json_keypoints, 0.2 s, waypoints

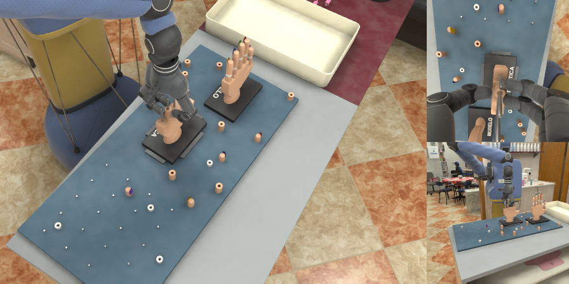R 677 -52 161, 2 1 -100, -95 -31 -2, 19, tips 0 -21 158, 15 20 160, -15 20 160. Camera 1225 -416 1101, -37 36 -85, 63 78 6
{"arm": {"points": [674.8, -53.0, 281.0, 695.2, -45.8, 161.4, 658.3, -57.7, 160.7], "thumb": [0.0, -21.4, 158.3], "index": [15.2, 19.9, 160.1], "middle": [-15.2, 19.8, 160.1]}}

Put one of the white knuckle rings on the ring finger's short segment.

{"arm": {"points": [674.1, -53.7, 327.1, 694.4, -46.2, 207.5, 657.6, -57.9, 206.7], "thumb": [0.0, -20.8, 158.4], "index": [15.2, 20.8, 160.1], "middle": [-15.2, 20.5, 160.0]}}
